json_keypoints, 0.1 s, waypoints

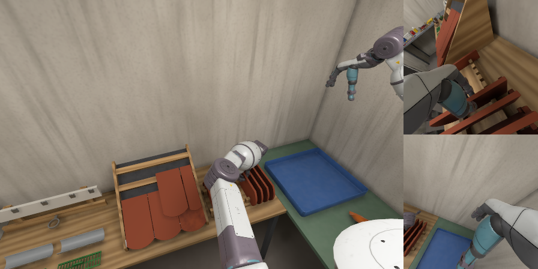R 721 -381 763, 0 0 -100, 100 0 0, 119, tips 21 -14 152, 30 130 154, 6 130 155. L 805 -11 149, 4 -23 -97, 16 -96 23, 9, tips 22 -41 153, 30 -70 154, 6 -70 154. Base. Camera -30 324 1182, 79 -7 -61, -13 -99 -5
{"right": {"points": [721.4, -381.3, 883.4, 651.9, -381.5, 763.4, 790.9, -381.2, 763.4], "thumb": [21.3, -13.6, 151.9], "index": [30.0, 129.6, 153.6], "middle": [5.7, 130.3, 154.5]}, "left": {"points": [800.2, 16.4, 266.1, 807.4, -25.0, 152.8, 802.7, 2.8, 146.0], "thumb": [21.7, -40.8, 153.0], "index": [29.6, -70.1, 154.4], "middle": [5.9, -70.5, 154.0]}, "base": [0.0, 0.0, 0.000]}

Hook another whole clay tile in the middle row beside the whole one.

{"right": {"points": [721.4, -382.0, 883.9, 651.9, -382.0, 763.8, 790.9, -381.9, 763.9]}, "left": {"points": [790.2, 17.7, 286.1, 796.8, -19.4, 171.7, 793.5, -0.3, 167.1], "thumb": [24.7, -68.8, 142.0], "index": [29.6, -52.0, 146.4], "middle": [6.0, -60.5, 150.0]}, "base": [0.0, 0.5, 0.000]}
